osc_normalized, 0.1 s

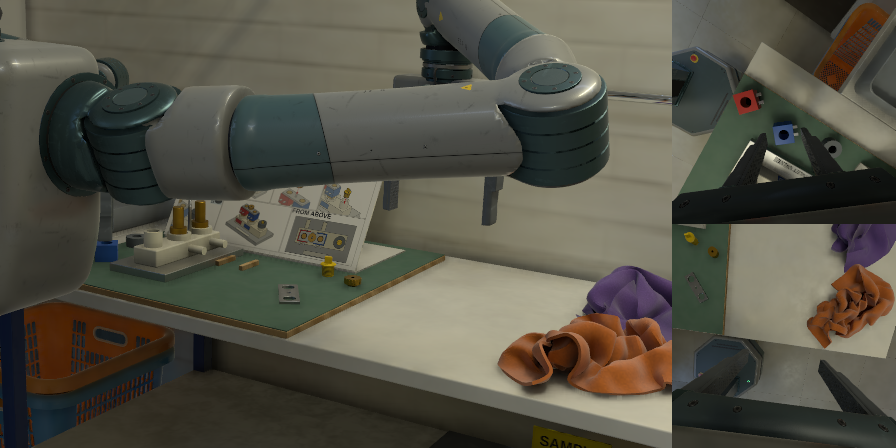R 417 -433 220, 0 0 -100, 0 -100 0, 128. L 533 245 66, 0 0 -100, 76 65 0, 61. Base. Camera -775 -967 495, 84 49 -23, 51 -86 4

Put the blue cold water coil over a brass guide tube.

[0.000, 0.000, 0.000, 0.000, 0.000, 0.000, -1.00, 0.000, 0.000, -0.008, 0.000, 0.000, 0.000, 0.04, 0.000, 0.000, 0.000]
